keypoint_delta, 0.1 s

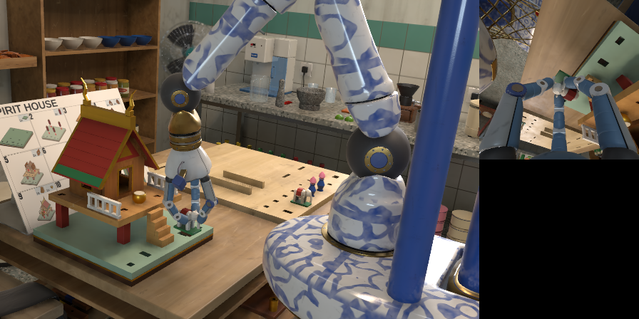R -58 430 962, 13 99 10, -82 5 57, 22, tips 0 -19 146, 17 9 147, -16 9 146. Base. Camera 555, 2 30 95, 100 -8 0

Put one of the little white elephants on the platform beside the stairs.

R450509489488502503511500487t500507497i491494496m508494496 B500500500
